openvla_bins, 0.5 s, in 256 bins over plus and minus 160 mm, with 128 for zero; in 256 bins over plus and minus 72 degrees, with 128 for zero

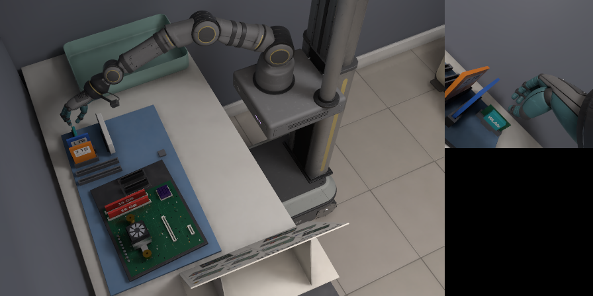R -483 -88 1640, -32 67 68, -84 14 -53, 13, tips 13 27 104, 19 52 106, 5 52 105. Base. Camera 1398, -2 -58 -81

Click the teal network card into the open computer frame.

126 135 141 128 129 129 40 128 128 128 128 128 128 128 128 128 128 128 128
